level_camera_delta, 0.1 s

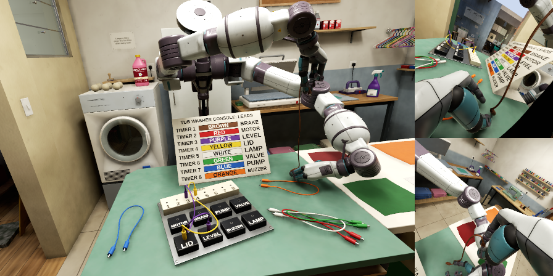R 370 143 850, -2 100 4, 86 0 52, 0, tips 23 43 153, 26 69 155, 8 56 79. L 361 509 865, -28 55 79, 93 -3 36, 17, tips 21 -32 153, 23 -85 154, 9 -54 93. Base. Camera 536, -2 35 94, 100 7 0

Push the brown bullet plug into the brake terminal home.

R500500500t503521493i503479491m500500500 L499502501500500500501t500500500i500500500m500500500 B500500500
